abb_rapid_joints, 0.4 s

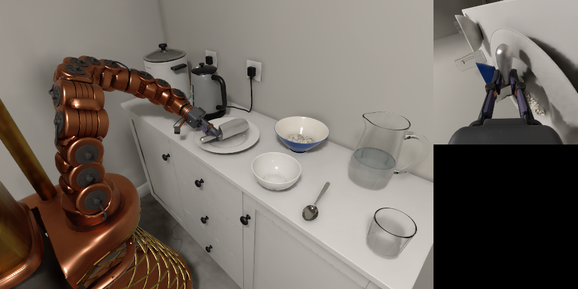R joints -3 9 -37 25 5 19 32, 532 -48 45, 22 -85 -47, 11 50 -86, 17. Torso joints 443. Camera 12 -690 570, 52 64 -57, 74 -66 -7
MoveAbsJ [-3.2,9.0,-36.6,25.5,5.5,18.9,31.9], vmax, fine, tool0;
g_MoveTo 16.7;
Set_torso [442.5];

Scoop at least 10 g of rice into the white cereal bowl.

MoveAbsJ [-16.5,8.4,-34.7,29.6,3.4,14.1,30.9], vmax, fine, tool0;
g_MoveTo 0.0;
Set_torso [440.8];
